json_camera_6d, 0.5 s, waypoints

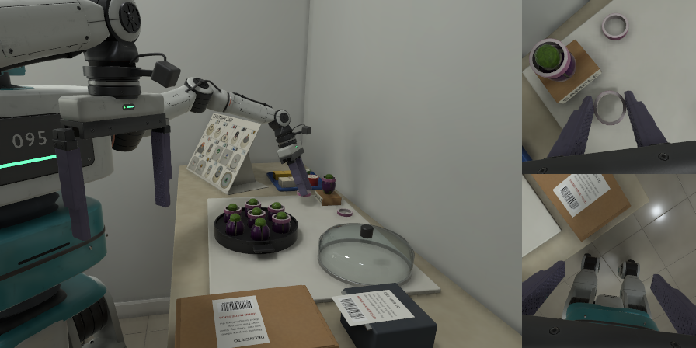R -195 55 502, -2 96 28, -52 23 -82, 128. L 156 54 1212, 37 92 11, -38 26 -89, 47. Base. Camera 455, 2 -96 -28
{"right": {"position": [-0.195, 0.055, 0.502], "rotation": [0.854, 0.163, -0.493, -0.519, 0.228, -0.824], "gripper": 0.128}, "left": {"position": [0.156, 0.054, 1.212], "rotation": [0.848, -0.282, -0.449, -0.383, 0.259, -0.887], "gripper": 0.047}, "base": [0.000, 0.000, 0.000]}

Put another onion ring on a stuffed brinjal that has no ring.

{"right": {"position": [-0.195, 0.055, 0.502], "rotation": [0.854, 0.162, -0.494, -0.519, 0.229, -0.823], "gripper": 0.128}, "left": {"position": [0.107, 0.032, 1.096], "rotation": [0.688, -0.170, -0.705, -0.676, 0.200, -0.709], "gripper": 0.045}, "base": [0.000, 0.000, 0.000]}
